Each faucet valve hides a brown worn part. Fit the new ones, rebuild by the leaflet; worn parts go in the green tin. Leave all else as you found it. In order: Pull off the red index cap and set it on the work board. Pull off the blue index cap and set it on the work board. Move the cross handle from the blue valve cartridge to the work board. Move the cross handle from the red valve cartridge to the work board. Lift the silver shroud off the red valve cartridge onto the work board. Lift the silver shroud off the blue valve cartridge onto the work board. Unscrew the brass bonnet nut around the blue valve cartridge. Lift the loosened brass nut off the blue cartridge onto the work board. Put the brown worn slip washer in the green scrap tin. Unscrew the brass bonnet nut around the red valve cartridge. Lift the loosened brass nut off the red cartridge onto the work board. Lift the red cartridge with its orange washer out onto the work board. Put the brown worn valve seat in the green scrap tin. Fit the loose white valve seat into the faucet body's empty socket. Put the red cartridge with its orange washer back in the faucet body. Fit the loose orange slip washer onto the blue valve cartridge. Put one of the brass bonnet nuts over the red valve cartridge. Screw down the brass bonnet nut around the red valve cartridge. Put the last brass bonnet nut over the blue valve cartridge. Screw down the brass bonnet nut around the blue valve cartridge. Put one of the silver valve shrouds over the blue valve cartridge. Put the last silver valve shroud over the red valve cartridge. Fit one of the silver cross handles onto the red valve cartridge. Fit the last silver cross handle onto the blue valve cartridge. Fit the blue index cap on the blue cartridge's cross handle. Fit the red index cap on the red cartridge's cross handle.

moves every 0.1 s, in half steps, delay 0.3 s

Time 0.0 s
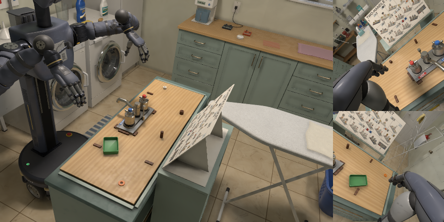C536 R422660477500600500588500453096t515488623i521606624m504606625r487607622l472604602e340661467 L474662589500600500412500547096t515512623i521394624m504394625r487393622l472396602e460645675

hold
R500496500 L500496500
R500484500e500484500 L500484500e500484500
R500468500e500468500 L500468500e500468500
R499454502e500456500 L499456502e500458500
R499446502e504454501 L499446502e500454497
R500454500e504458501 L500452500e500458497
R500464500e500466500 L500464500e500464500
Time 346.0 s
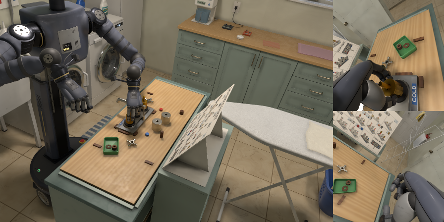C536 R433665461500600500588500453021t516522607i517571608m506544574r490540566l478538559e337643454 L477712522500600500483500599032t515477624i524429625m506431625r490457556l478458551e476683623

hold
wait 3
L499500502500506500500
hold
hold
hold
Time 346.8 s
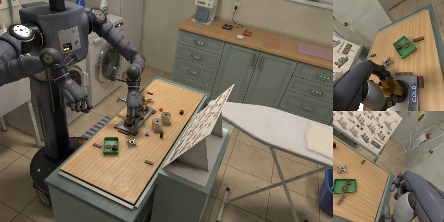C536 R433665461500600500588500453021t516522607i517571608m506544574r490540566l478538559e337643454 L477712522500600500484500599032t514477624i524429625m506431625r490457556l478458551e476683623

hold
L497500500502504501500t495467488i497520494m501514495
L497500500502506501500
L497500500500506500500
L497500500500506500500
hold
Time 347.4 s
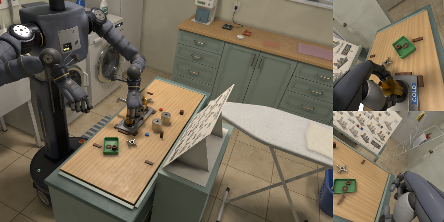C536 R433665460500600500588500453021t516522607i517571608m506544574r490540566l478538559e337643454 L477712522500600500486500599032t514477624i523429625m506431625r490457556l478458551e476682623

L497500500499506502500
hold
L499500502500506500500
hold
hold
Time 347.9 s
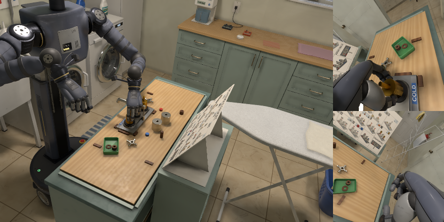C536 R433665461500600500588500453021t516522607i517571608m506544574r490540566l478538559e337643454 L477712522500600500488500599032t514477624i523429625m506431625r490457556l478458551e476682624

hold
L497500500500504500500
hold
L497500500500506500500
hold
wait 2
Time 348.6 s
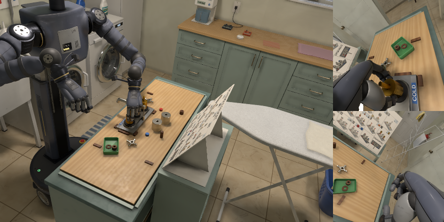C536 R433665461500600500588500453021t516522607i517571608m506544574r490540566l478538559e337643454 L477712522500600500490500599032t514477624i523429625m506431625r490457556l478458551e477682624

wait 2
Lt496483496i499510498m501507498
Lt501500500i500501500m500501500
L497500500502504501500t500501500i500499500m500499500
Lt500502500i500497500m500497500
Lt499503500i500496500m500497500
Lt500508500i500492500m500493500r500501502l500501501
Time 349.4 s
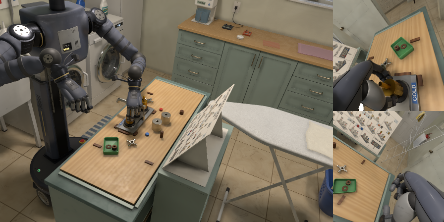C536 R433665460500600500588500453021t516522607i517571608m506544574r490540566l478538559e337643454 L477712522500600500490500600035t515479625i523428625m506430626r490457556l478458551e477682624

Lt500507500i500495500m501492499r500500504l501503503
Lt500504500m501494499r500501505l500501504
Lm500498500r500503505l500501503
Lr500503504l500499504
Lt500499500m500501500r500502503l501501504
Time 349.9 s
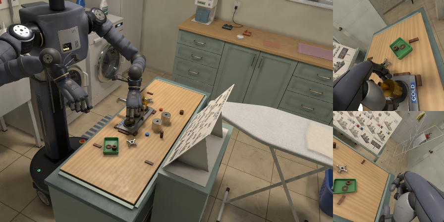C536 R433665461500600500588500453021t516522607i517571608m506544574r490540566l478538559e337643454 L477712522500600500492500600051t515487624i523421625m506420625r490458560l478460554e477682623

Lr500500502l501501504
Lr500500502
hold
Lr500499501
L500486500t500508500i500492500m500492500
L500462500
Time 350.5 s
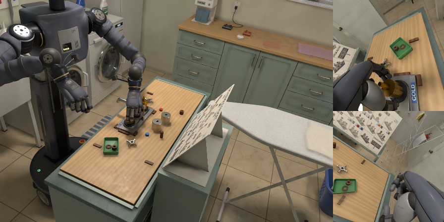C536 R433665461500600500588500453021t516522607i517571608m506544574r490540566l478538559e337643454 L477712522500600500492500600050t515486624i523421625m506421625r490461565l479461559e477682623

L507442501498498499500
L519438502500492500500
L545448504500486500500
L575460505500482500500
L596478506500482500500e519470502
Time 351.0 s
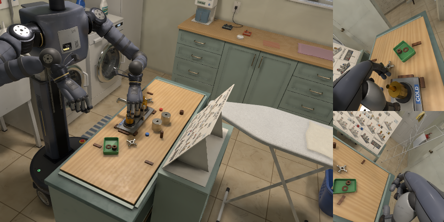C536 R433665461500600500588500453021t516522607i517571608m506544574r490540566l478538559e337643454 L479702522500600500489500599065t514493625i523413625m506413625r490460566l479461560e479678622

L604496507500482500500e515474504
L601514507500482500500
L591532507500482500500
L568548504500484500500
L538558504498488499500
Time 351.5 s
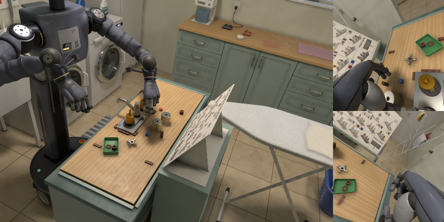C536 R433665461500600500588500453021t516522607i517571608m506544574r490540566l478538559e337643454 L503698523500600500473500596066t514494625i523413625m506413625r490460566l479461560e483672622

L513548503498492499500
L502524501
hold
hold
hold
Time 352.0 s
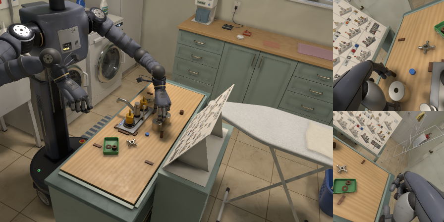C536 R433665461500600500588500453021t516522607i517571608m506544574r490540566l478538559e337643454 L512709524499600500464500593066t514494625i523413625m506413625r490460566l479461560e482674622

L500518500
L501536498
L501542498501500498500
L500534500t501496500i500504500m500504500
L500526500t501488500i500512500m500512500
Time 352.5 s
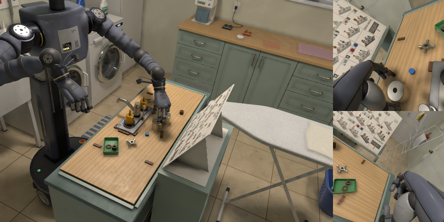C536 R433665461500600500588500453021t516522607i517571608m506544574r490540566l478538559e337643454 L512711524500600500464500593066t514494625i523413625m506413625r490460566l479461560e481675622

L502518501m500512500
L502510501t500489500i500510500m500511500
L500504500t500499500i500499500m500499500
Lt500493499i500501499m500501499r500500498l500500498
Lt500486498i499504499m500504498r500500497l501500497
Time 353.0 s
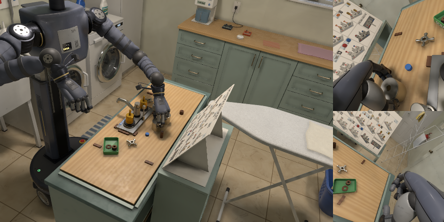C536 R433665461500600500588500453021t516522607i517571608m506544574r490540566l478538559e337643454 L513718524500600500464500593047t516485625i523423626m506423625r490460566l479461560e479678622

Lt501485497i499506499m500506498
Lt501483497i499510499m500510498r500500497l501499497
L500498500r500500497
L500478500l500500498
L497454500t500483497r500500497l500500498
L481428498l500500498
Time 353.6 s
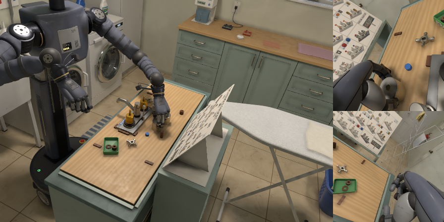C536 R433665461500600500588500453021t516522607i517571608m506544574r490540566l478538559e337643454 L513719524500600500464500593045t516484624i523424625m506423625r490460562l479460556e479678622

L461416498
L440414496t501483497r500499498l500499498
L425420495
L416426494
L412434493r500499499l500499499e507486481
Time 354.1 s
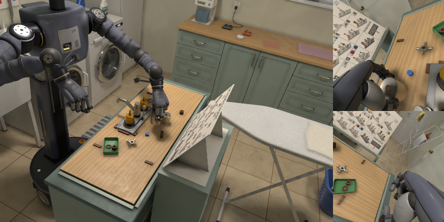C536 R433665461500600500588500453021t516522607i517571608m506544574r490540566l478538559e337643454 L507703524501600500464500593045t515484624i523424625m507423625r490460559l479460553e482674622

L409448493e504490478
L412464495
L432494496r499499499
L460516497
L483518499
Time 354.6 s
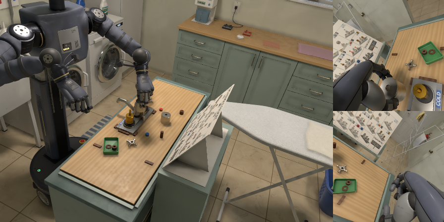C536 R433665461500600500588500453021t516522607i517571608m506544574r490540566l478538559e337643454 L485687522501600500464500593045t515484624i523424625m507423625r490458557l478459551e483672617

hold
hold
hold
L497502500
L497506500
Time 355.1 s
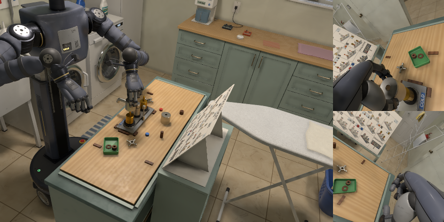C536 R433665461500600500588500453021t516522607i517571608m506544574r490540566l478538559e337643454 L477689522500600500464500593045t515484624i523424625m507423625r490458556l478458551e481674616

L499514502
L500520500
L500528500
L499536502
L499550502
L500560500
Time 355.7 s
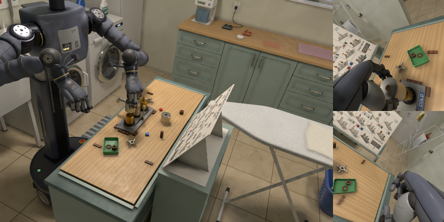C536 R433665461500600500588500453021t516522607i517571608m506544574r490540566l478538559e337643454 L477692521500600500464500593045t515484624i523424625m507423625r490458556l478458551e480676617

L502558501t502483497m499509498r500499500
L499546502
L499530502
L500520500
L500510500
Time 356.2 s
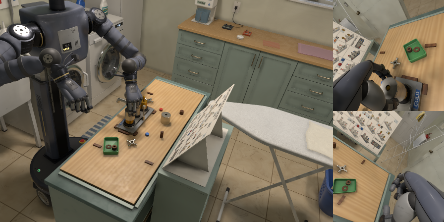C536 R433665461500600500588500453021t516522607i517571608m506544574r490540566l478538559e337643454 L477705522500600500464500593045t515484624i523424625m506423625r490458556l478458551e477681620

hold
hold
hold
hold
L500500500t501487498i500507499m500507498
